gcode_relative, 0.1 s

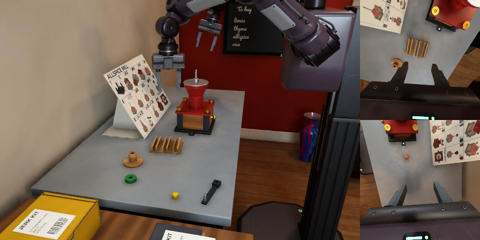R 478 -296 303, 24 20 -95, 97 -5 24, 64. L 538 200 239, -1 1 -100, -97 -24 0, 56. Base. Camera 286 1181 553, 19 -90 -40, -98 -21 -1

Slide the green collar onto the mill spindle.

T2 G91 G1 X7.7 Y23.7 Z-11.3
